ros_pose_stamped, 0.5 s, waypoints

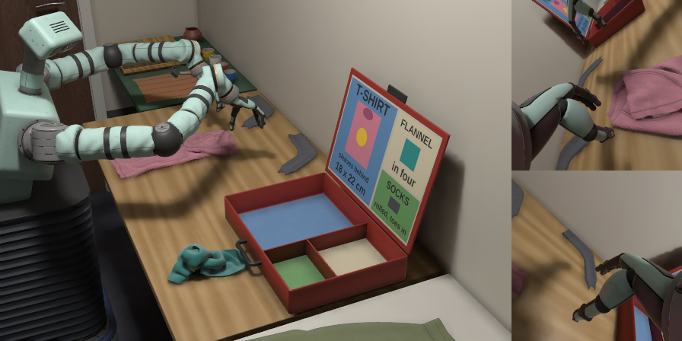R 709 -168 929, -1 0 -100, 99 -14 -1, 78, tips 13 -6 104, 17 84 106, 4 86 105. L 682 86 892, 0 0 -100, -57 82 0, 45, tips 12 -11 105, 18 -68 106, 4 -68 105. Base. Camera 45 -1924 1882, 32 80 -51, 93 -38 -2
right_pose: {position: {x: 0.7092, y: -0.1682, z: 0.9294}, orientation: {x: -0.755, y: -0.656, z: 0.002, w: 0.004}}
right_gripper: {position: 0.0784}
right_thumb: {thumb_x: 0.0125, thumb_y: -0.0057, thumb_z: 0.1041}
right_index: {index_x: 0.0174, index_y: 0.0842, index_z: 0.1058}
right_middle: {middle_x: 0.0036, middle_y: 0.0865, middle_z: 0.1050}
left_pose: {position: {x: 0.6820, y: 0.0862, z: 0.8917}, orientation: {x: -0.300, y: 0.954, z: 0.000, w: 0.001}}
left_gripper: {position: 0.0447}
left_thumb: {thumb_x: 0.0125, thumb_y: -0.0109, thumb_z: 0.1046}
left_index: {index_x: 0.0180, index_y: -0.0679, index_z: 0.1057}
left_middle: {middle_x: 0.0037, middle_y: -0.0684, middle_z: 0.1052}
base: {forward: 0.0000, left: 0.0000, turn_left: 0.000}

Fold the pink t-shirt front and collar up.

right_pose: {position: {x: 0.6998, y: -0.1348, z: 0.9079}, orientation: {x: -0.678, y: -0.735, z: 0.002, w: 0.005}}
right_gripper: {position: 0.0407}
right_thumb: {thumb_x: 0.0125, thumb_y: 0.0141, thumb_z: 0.1045}
right_index: {index_x: 0.0173, index_y: 0.0670, index_z: 0.1052}
right_middle: {middle_x: 0.0036, middle_y: 0.0662, middle_z: 0.1050}
left_pose: {position: {x: 0.6876, y: 0.0804, z: 0.8794}, orientation: {x: -0.300, y: 0.954, z: 0.000, w: 0.001}}
left_gripper: {position: 0.0400}
left_thumb: {thumb_x: 0.0130, thumb_y: -0.0130, thumb_z: 0.1043}
left_index: {index_x: 0.0180, index_y: -0.0657, index_z: 0.1052}
left_middle: {middle_x: 0.0037, middle_y: -0.0657, middle_z: 0.1047}
base: {forward: 0.0001, left: 0.0000, turn_left: 0.000}
